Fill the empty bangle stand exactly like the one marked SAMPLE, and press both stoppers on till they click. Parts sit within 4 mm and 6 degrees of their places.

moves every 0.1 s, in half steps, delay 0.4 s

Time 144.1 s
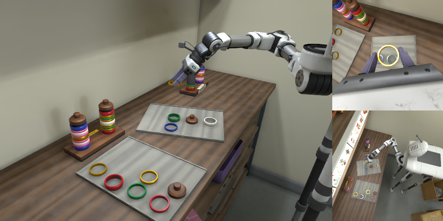C527 R513593508435576500500500600058e638557537

R534512607502508499500
R534514607500506500500
R537516608500506500500
R537514608500506500500
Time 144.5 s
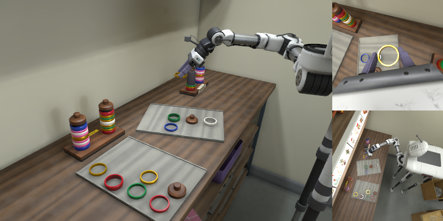C527 R520593532435576502504500600058e649561535

R536514606500506500500
R536514606500508500500
R535514604502508499500
R531512599502506499500
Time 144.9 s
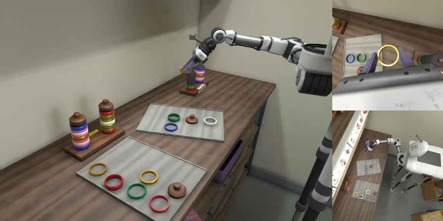C527 R528596555436576505509500600058e654566534

R525508576500504500500
R517506551500504500500
R508502527
hold
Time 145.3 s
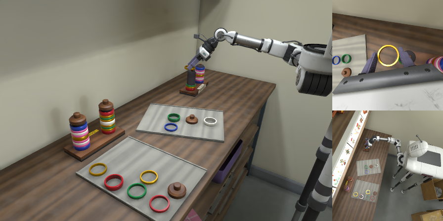C527 R535598575436576508513500599058e655569534

R500500500
hold
hold
hold
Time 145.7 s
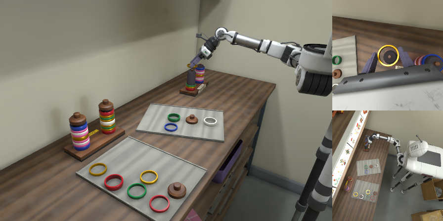C527 R539600587436577510515500599058e653570535

R499516498
R501534497
R502548499
R502554499
R500562500
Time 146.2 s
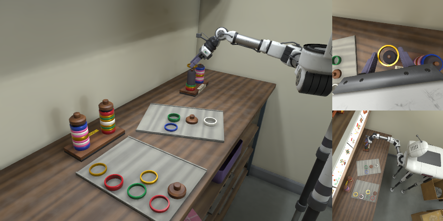C527 R539600587436576510516500599058e653571535

R500568500
R500564500
R500552500
R500538500
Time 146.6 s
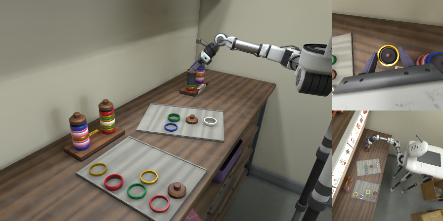C527 R539610587436576510515500599058e654577534

R500526500
R502514499
hold
R500500500
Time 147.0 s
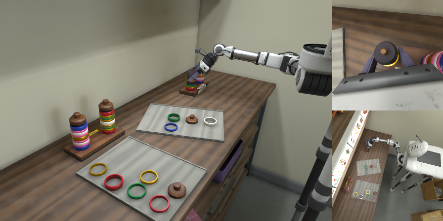C527 R539622587436576510516500599058e653582533

hold
R500498500500500500511
hold
R500500500
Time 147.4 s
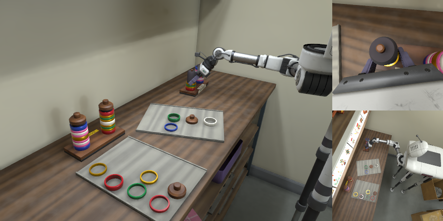C527 R539626587436577510516500599058e654583533

hold
hold
hold
R500496500
R500476500
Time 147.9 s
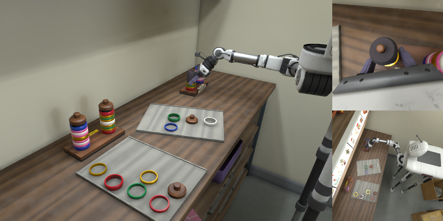C527 R539626587436577510516500599069e653583533

R500452500
R500424500
R502406499
R501402487500496500500
R504410466500490500500
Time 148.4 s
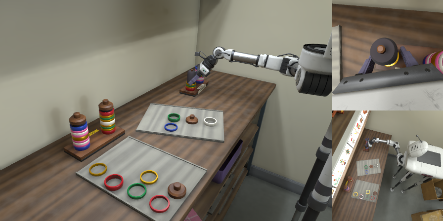C527 R539624587436577510516500599069e654582533

R507438435500480500500
R512470408500472500500
R514496396500468500500
R514512392498468501500
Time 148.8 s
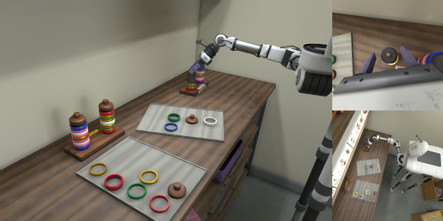C527 R539605586436576509515500599069e654573534

R514522392498468501500
R515530394498468501500
R514536396500468500500
R515542398500470500500
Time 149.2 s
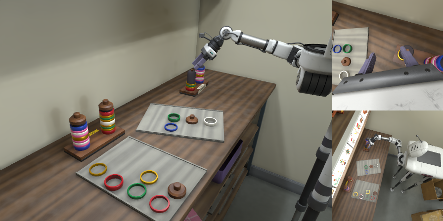C527 R542597568436577498497499600069e660571532

R515544400497470499500
R516544402497470499500
R515546400498470501500
R516544402500472500500
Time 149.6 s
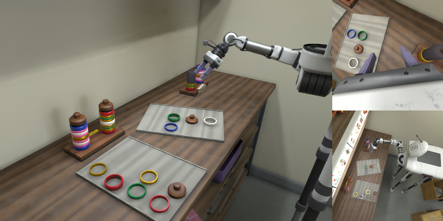C527 R545603546438577484474499597069e667577529

R516544402500472500500
R516544402500470500500e498538490
R516544406498472501500e496536491
R516540413497474499500e495528493
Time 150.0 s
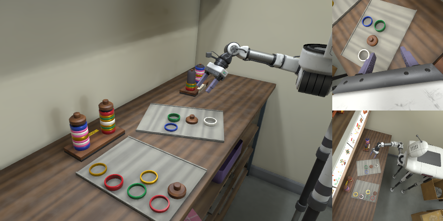C527 R549614522443576469451500587069e670586526

R513530433499480498500e495516498
R507518457500486500500
R505510479
hold
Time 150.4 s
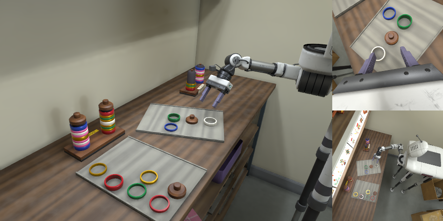C527 R552622503450576459436499577069e671591524

hold
hold
R499516498500498500500
R499532498
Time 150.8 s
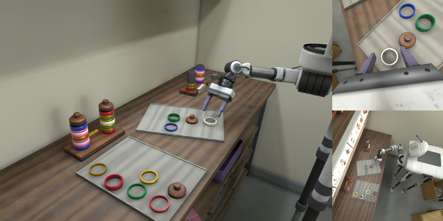C527 R554627493455577454428500570069e670594524

R500540500
R500540500
R500534500
R500524500
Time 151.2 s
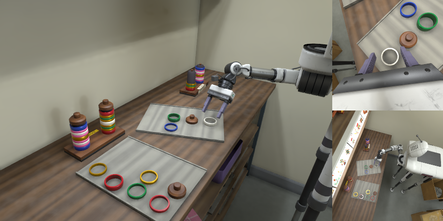C527 R554630493456576453428500569069e670595524

hold
hold
R500500500
hold
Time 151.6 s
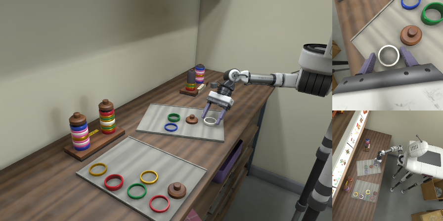C527 R554638493455576453428500569069e670599522

R500500500500500500485
hold
hold
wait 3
R500496500
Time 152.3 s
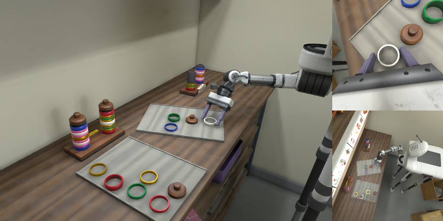C527 R554638493455576453428500569069e670599522

R500476500500500500494
R498450505500502500500
R495432532500510500500
R489426562500518500500
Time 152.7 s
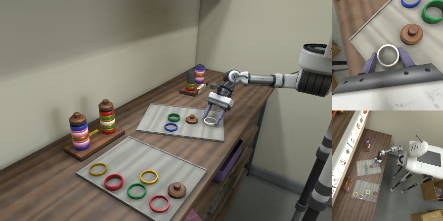C527 R554638493455576453428500569059e670598522

R485436585500524500500
R481448597500528500500
R482456603500532500500
R482458605500532500500
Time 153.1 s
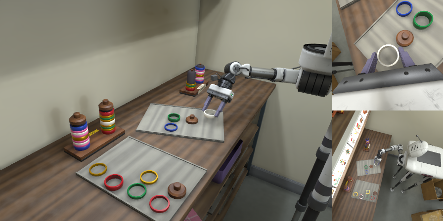C527 R553627497453577456431500573059e670594524

R482458605500532500500
R483458607500532500500
R483460607503532501500
R483460607503532501500
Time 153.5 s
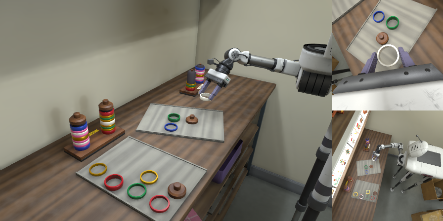C527 R549615518445577467448500586059e670587526

R483464607500532500500
R484470611500532500500
R483476612502532499500
R483482613502534499500
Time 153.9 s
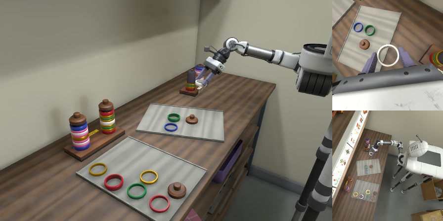C527 R545605544438576482472500596059e667578529

R484492611502534499500
R487498606502532499500
R489502583502526499500
R494504556502518499500
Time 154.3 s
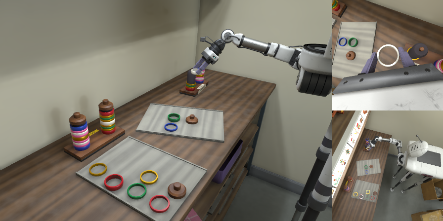C527 R541599568436577497496501600059e660572532

R495504527
hold
hold
hold
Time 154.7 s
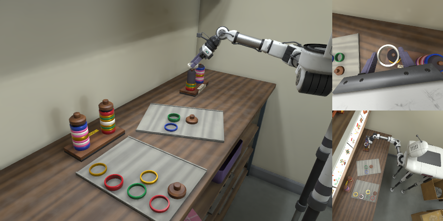C527 R539599586437577509514500599059e653569535

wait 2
R501520502
R501544502
R501560502
R502568499
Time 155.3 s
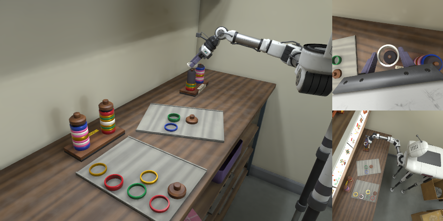C527 R539599587437577510515500599059e653569535

R501568497
R499568498
R500552500
R500536500
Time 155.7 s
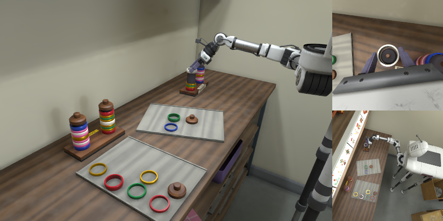C527 R539611587437577510515500599059e653575534

R500516500
hold
hold
R500500500500500500510
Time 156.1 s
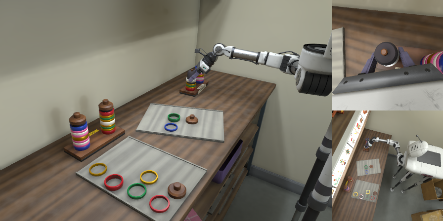C527 R539622587437577510515500599059e653581534

hold
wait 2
R502496499
R500474500
R501448502
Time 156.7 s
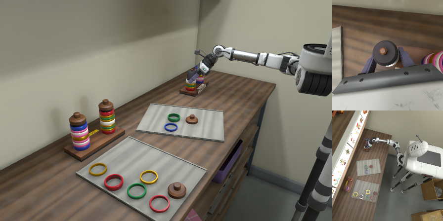C527 R539623587437577510515500599066e653581533

R500420500
R499404496
R482414470
R467440442
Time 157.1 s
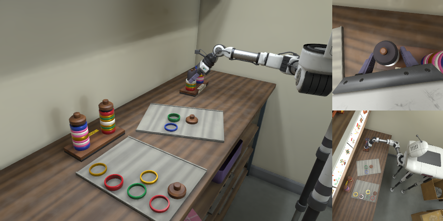C527 R539619587437577510515500599069e653579534

R454474419
R451500410
R447514405e487502505
R447516405
